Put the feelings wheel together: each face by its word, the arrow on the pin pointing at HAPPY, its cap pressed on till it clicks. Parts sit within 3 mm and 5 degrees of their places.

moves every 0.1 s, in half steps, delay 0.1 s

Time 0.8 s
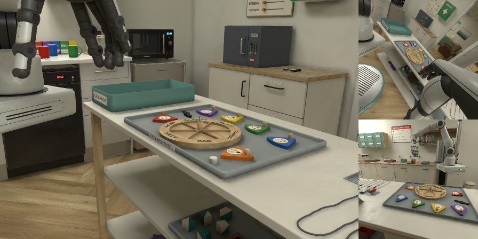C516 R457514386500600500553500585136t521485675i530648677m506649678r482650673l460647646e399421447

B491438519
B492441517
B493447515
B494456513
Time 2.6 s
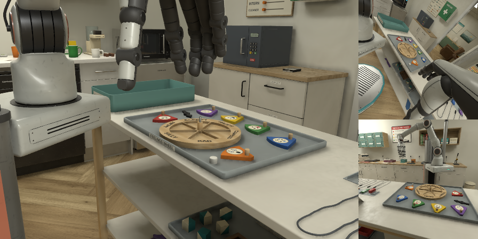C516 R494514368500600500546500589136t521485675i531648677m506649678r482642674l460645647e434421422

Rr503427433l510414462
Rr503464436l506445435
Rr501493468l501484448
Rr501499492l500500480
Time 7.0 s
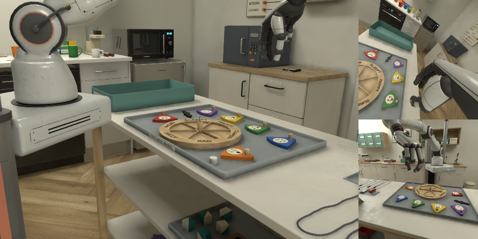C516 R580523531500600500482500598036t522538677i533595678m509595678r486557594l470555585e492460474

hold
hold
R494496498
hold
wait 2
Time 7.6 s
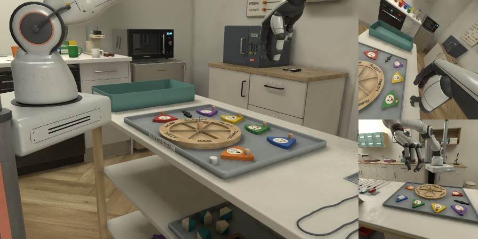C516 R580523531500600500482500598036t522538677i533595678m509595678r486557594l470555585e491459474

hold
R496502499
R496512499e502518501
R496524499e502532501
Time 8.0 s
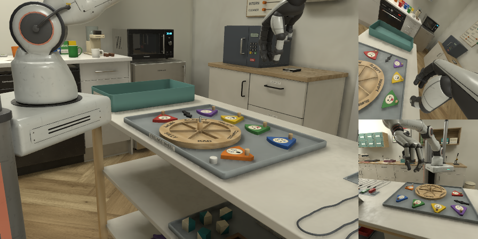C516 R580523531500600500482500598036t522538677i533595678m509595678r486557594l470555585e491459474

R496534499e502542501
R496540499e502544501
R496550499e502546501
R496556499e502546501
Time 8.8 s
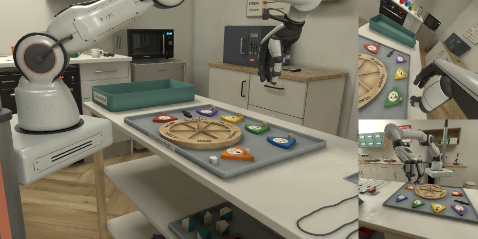C516 R580542531500600500482500598036t522538677i533595678m509595678r486557594l470555585e491477474

R498544499e502548501
R497544497e502546501
R496544499e500546500
R498540499e502546501
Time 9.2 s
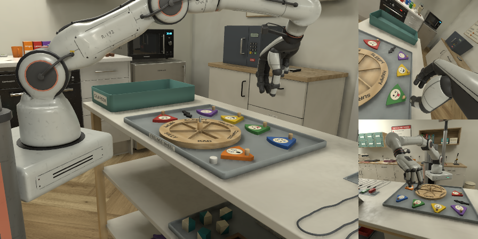C516 R580553531500600500482500598036t522538677i533595678m509595678r486557594l470555585e491487474

R498540499e502546501
R496540499e502544501
R496542499e500544500
R496542499e502546501
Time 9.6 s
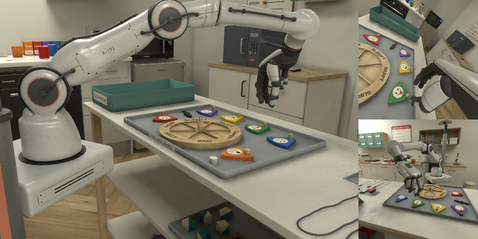C516 R580562531500600500482500598036t522538677i533595678m509595678r486557594l470555585e491497474

R498540499e502548501
R498530499e502546501
R496518499e502532501
R496506499
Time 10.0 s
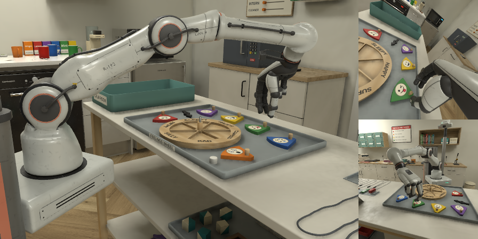C516 R580571531500600500482500598036t522538677i533595678m509595678r486557594l470555585e491507474

hold
hold
hold
hold
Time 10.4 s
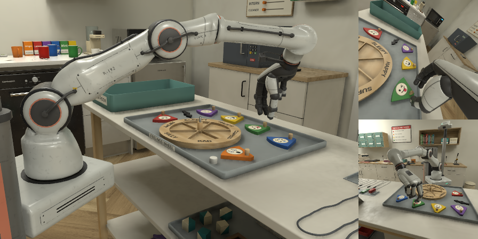C516 R580572531500600500482500598036t522538677i533595678m509595678r486557594l470555585e491508474

R496508499500498500500t500502500i500498500m500498500
R496516501t500506500i500495500m500495500
R496524501i500495500m500495500
R496524501t500505500i500495500m500495500
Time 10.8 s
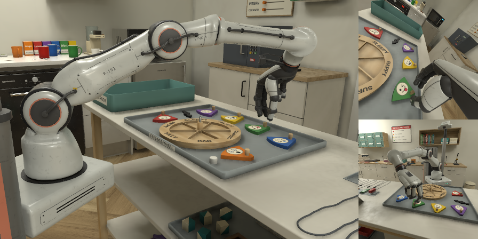C516 R580574531500600500481500598031t522540677i533593678m509593678r486557594l470555585e491509474

R496522499t500504500i500495500m500495500
R498520499t500504500i500494500m500495500
R498518499t500504500i500494500m500495500
R498514499t499505500i500494500m500495500
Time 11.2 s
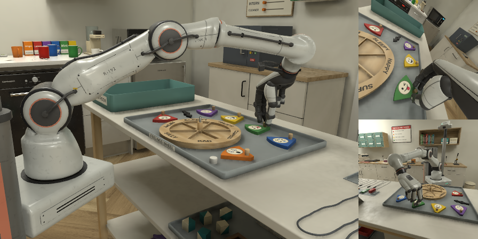C516 R579579532500600500481500598018t522546677i533586678m509586678r486557594l470555585e491509474

R498506499t499505500i500494500m500495500
Rt500505500i500494500m500494500
Rt500500499i500493500m500494500
Rt500502499i500498499m500499499
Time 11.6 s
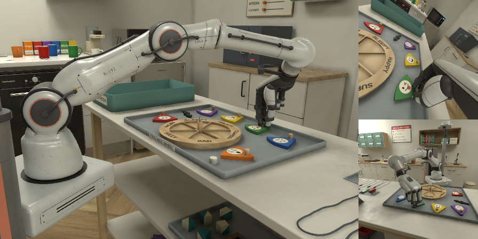C516 R580581532500600500481500598007t521551677i534579679m509580678r486557594l470555585e492509474

Rt501506498i499498498m500499498r500500499l501500499
R497500497t501509498i499498498m500499498r500500496l501500496
R499496498
R498494499r500500496l501501496
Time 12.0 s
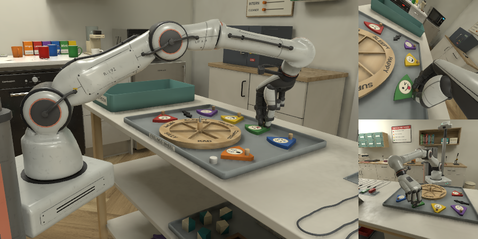C516 R579581532500600500481500598004t521552676i534577678m509578677r486557592l470556583e492509474

R498492499t500504499m500498500r500500496l501501496
R496478499r500501496l500501497
R498462499l500501498
R498434499t501504499r499502498
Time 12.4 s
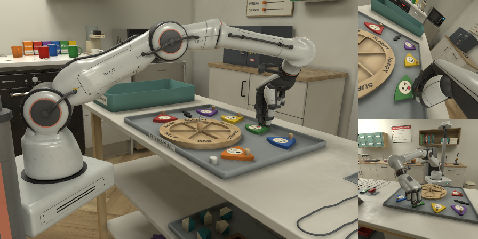C516 R580580532500600500481500598004t521553676i534577678m509578678r486557587l470557578e491509474

R494414498500498500500
R471408491499496502500
R446418484497494503500t501505499r500501499l500500499
R424446475496490505500t501506499r500501498
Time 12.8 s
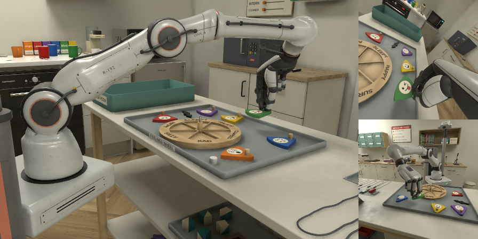C516 R577563531500600500479500598004t521553676i534577678m509578678r486558585l470558577e490506474

R406472471496488507500m499498499r500501498l500501498
R399490467495486509500r500501498
R397494468495486509500
R395498466495486509500r500501499l501500499
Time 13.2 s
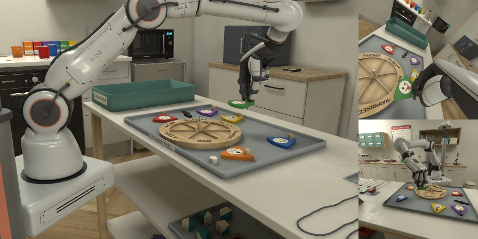C516 R562556526498600498473501596004t521553677i534578678m509578678r486559583l469558575e476488470

R393498465495486509500
R395498466497486510500
R395500468496486511500
R395502468496488511500
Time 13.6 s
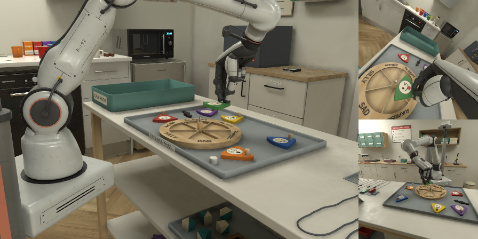C516 R537556518494600495462502592003t521553677i534578678m508578678r486560582l469559574e461475466

R397508468495488511500
R415532472495488509500
R437558479498492508500
R462566488498496506500
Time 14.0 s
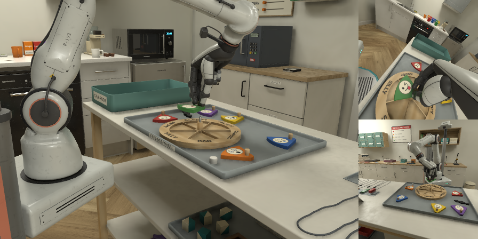C516 R517559511489599492454503589003t521553677i534578678m508578678r486560582l469558574e448469463

R481558494499498504500t500505498
R492542498
R497528497
R498510499
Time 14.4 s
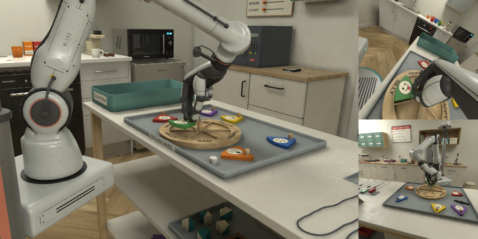C516 R511571509487599491452502588003t521553676i534577678m508578678r486560582l469558574e449469464

hold
Rt500504499i500498499m500499499r500500501l500500501
Rr500499501l501499502
R498500499r500499502
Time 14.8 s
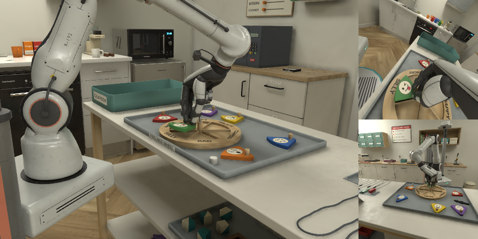C516 R511573509487599491452502588003t521553676i534577678m508578678r486560582l469559574e449469464

Ri499498500
hold
hold
hold
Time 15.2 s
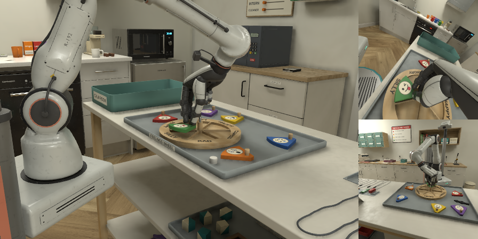C516 R511573509487599491452502588004t521553676i534578678m508579677r486559584l470557576e449469464

hold
hold
R500498500
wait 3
R500502500501502504500
R502504501503504509500
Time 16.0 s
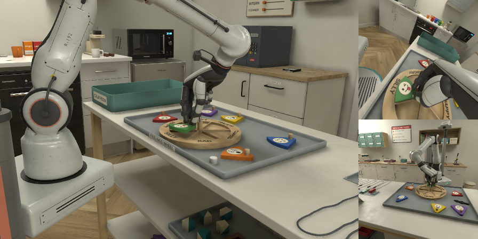C516 R511573509486599491452502588004t521553676i534578678m508579677r486559584l470557576e449469464

R504510499503504509500
R502512499503506509500
R500516500
R500516500
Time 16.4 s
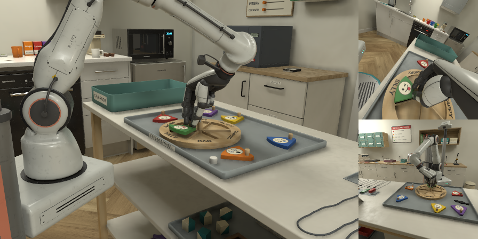C516 R512575510479598494456496590004t520553676i534578678m508579677r486559584l470557576e454471464

R503508503500500500500
R506502506
R505500506503500497500
R500500500505500491500
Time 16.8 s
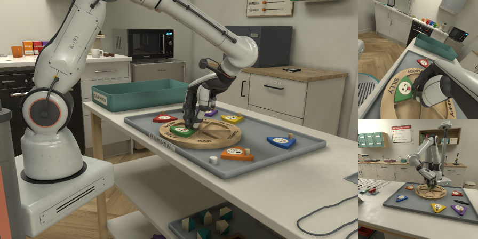C516 R513577511479598494456496590004t521553676i534578678m508579677r486559584l470557576e456473465

R495502496506500487500i499496499m501499500
R493506496507500490500
R495504496504500493500m500499500
hold
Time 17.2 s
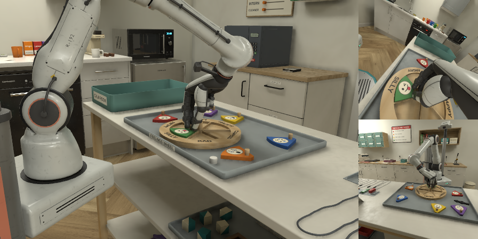C516 R512578510486599499455495589003t521553676i534578679m509578678r486559584l470557576e452471463

hold
R500500500t500503499i499497499
Rt500501500i500499500m500499500
R500498500t500499500i500501500m500501500
R501494498t500499500i500501500m500502500
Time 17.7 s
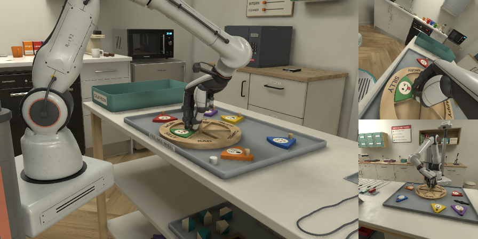C516 R512578510486599498455495589004t521553676i534578679m509578678r486559584l470557576e452470463

R500482500t500498500i500502500m500503500
R499466502t500497500i500502500m500503500
R502446513t500494500i500507499m500505500r500500502l500500501
R508434530501498498500t500489500i500513500m500510500r500498504l500498503
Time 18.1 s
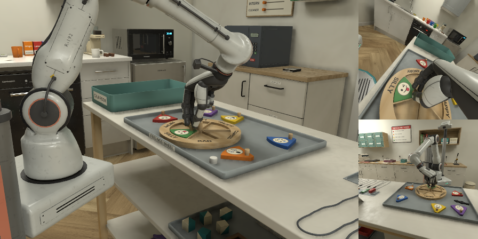C516 R513575510487599499455495589009t521551677i534580679m509581678r486559584l470557576e450470463

R517448560501498498500t501492500i500510499m500509500r500497505l501497504
R526472585501498496500r500498505l501498504
R529492597501498496500
R530498599501498496500r500500503l500500502
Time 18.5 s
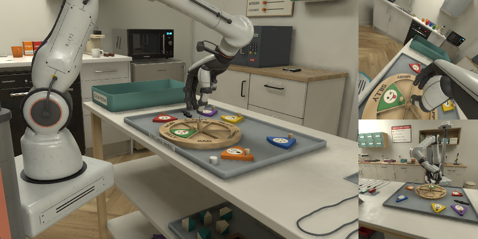C516 R517564522488599499454496589029t521541676i534592678m509592678r486556590l470555581e451470466

R531502597502500494500l500500502
R530502599502500492500r500501502
R528500599504498493500l500501502
R529500597504498493500
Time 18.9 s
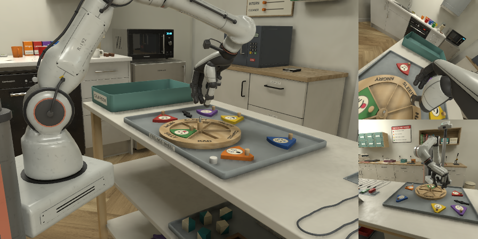C516 R524564543491600498453498588030t521541676i534592678m509592678r486557593l470555583e459477475

R531502597
R531502597502498492500
R531502597
R529502597504500493500
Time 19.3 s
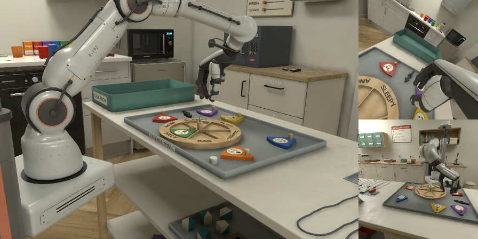C516 R531564565495600498451499587030t521541676i534592678m509592678r486557593l469555585e468487486

R528512592504500493500
R526522587504498493500
R519540562
R510550535
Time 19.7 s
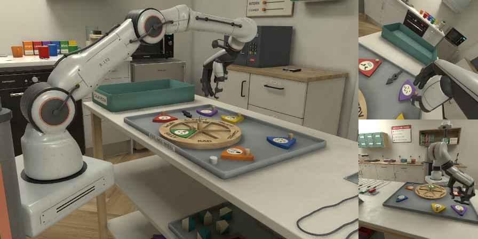C516 R537566585498600499450500587030t521541676i534592678m509592678r486557593l469555585e476503499

R506542514503500497500
R503526505
R500512500
R499504498
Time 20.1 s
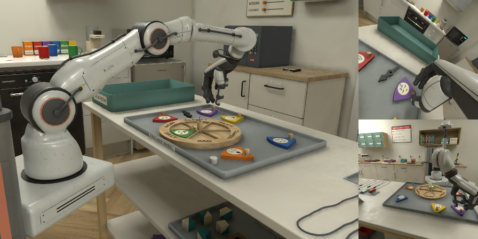C516 R539575590500600499450500586030t521541676i534592678m509592678r486557593l469555585e478509502

hold
hold
hold
R499504502t500505500i500496500m500496500
R499510504
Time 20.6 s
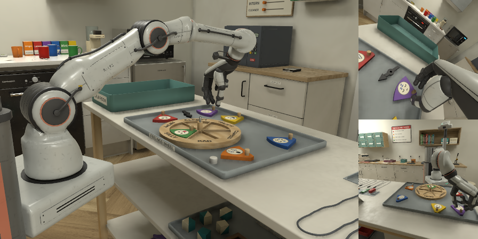C516 R539576590500600500450500587030t521541676i534592678m509592678r486557593l469555585e478508501

R499516502t500504500i500496500m500496500
R498520499t500504500i500496500m500496500
R498518499t500504500i500496500m500496500
R498514499t500504500i500496500m500495500
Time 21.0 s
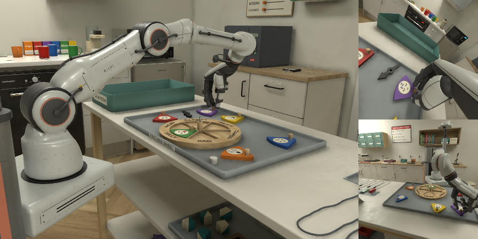C516 R539578590500600500450500587021t522546676i534588678m509587678r486557593l469555585e478509502

Rt500504500i500496500m500495500
Rt499504500i500496500m500495500
R499500498t499504500i500496500m500495500
Rt500499500i500496500m500495500
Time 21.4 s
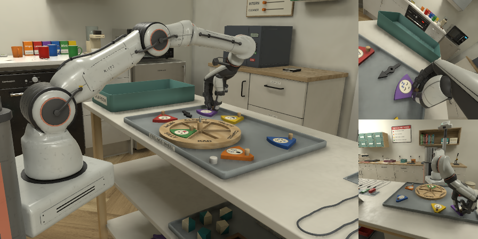C516 R539581590500600500450500587009t521551677i534582678m509580678r486557593l469555585e478510502

Ri500495500m500501500
R499498498i499495500
R499494498t500502500i499500500m500499500
R499480498t500506498i499499499m500496499r499500499l501500499
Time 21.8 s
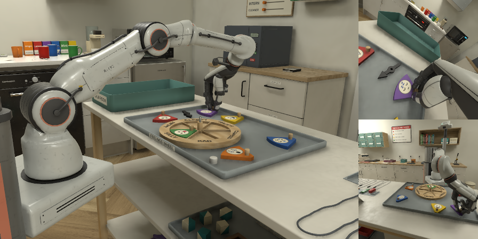C516 R539581590500600500450500587007t521550677i534577678m509579678r486557593l469555585e478509502

R497466497500504500500t501508498m500495499r500500496l501501496
R493458483502516499500t500505499m500498499r500500496
R489462467502528499500i500498499m500498499r500500496l501501496
R486464458502534501500r500500496l500501497
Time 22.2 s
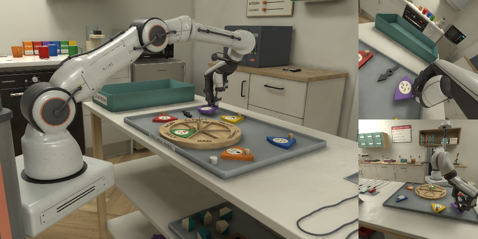C516 R538576589500600500454500589004t522552676i534578678m509577678r486557590l470556581e476504500

R483478453504542501500t500505499i499497499m500497499r500501496l500501497
R482490449504546501500t500506498r500501497l500501497
R480496442504550501500r499501497l500501497
R478498435504556501500r499501497
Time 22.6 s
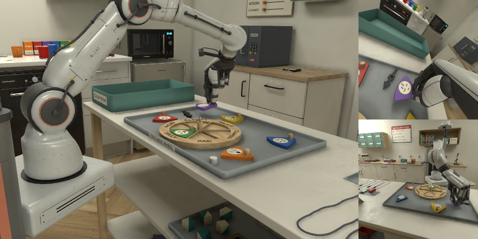C516 R536571581499600502479498598004t521552677i534578678m509577678r486558586l470557578e464485488

R476498430504562501500l500500498
R474496427504564501500r500502498
R476498428503562503500
R476498428503562505500
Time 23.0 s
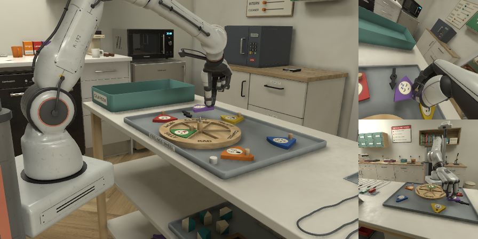C516 R531571565500600507529493596004t521553676i533578678m509577678r486559582l469558575e447471475

R476498434503560505500
R480498444501550502500
R483500453499540502500
R486500458499538504500
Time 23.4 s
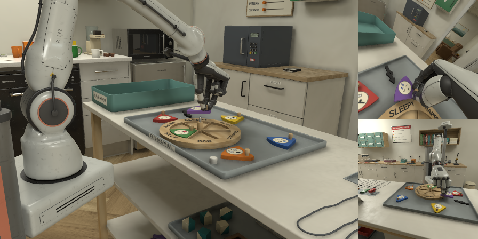C516 R527571553499599511564492576004t521553676i533578678m509577678r486560582l469558574e431464465

R487498460499536504500
R488498463499532504500
R488498463501532504500
R488500463501532504500
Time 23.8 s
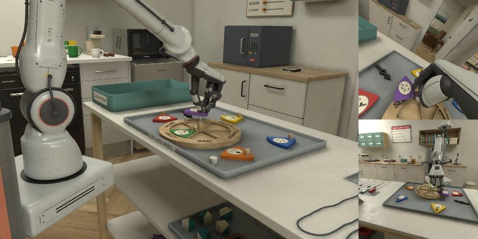C516 R523571542500599513585493552004t521553676i533578678m509577678r486560582l469558574e423463460

R486500462498534506500
R488500459498536506500
R488498457500538506500
R488500457500538506500
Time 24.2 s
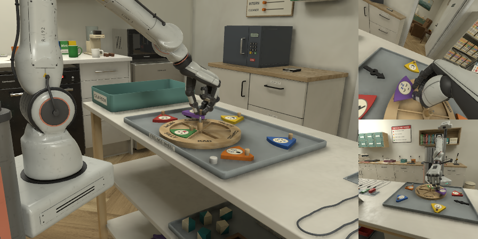C516 R520571534500599515596496528004t521553676i533578678m509577678r486560582l469558574e417462456

R491502460498536506500i500498499m500496498
R493504469499528504500
R496506480498518501500
R499506491498508501500t499504499
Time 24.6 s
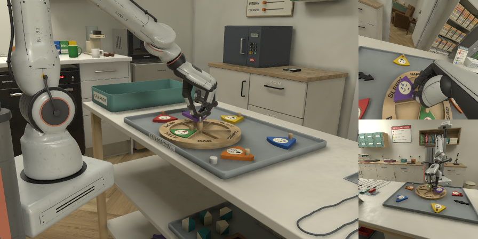C516 R518572526500598518600500503003t521553676i534578678m509577678r486560582l469558574e413462452

Rm499497499
Rt499503499r500500501l501500501
Ri500499500r500499502l501500502
Rt500504499m500498499
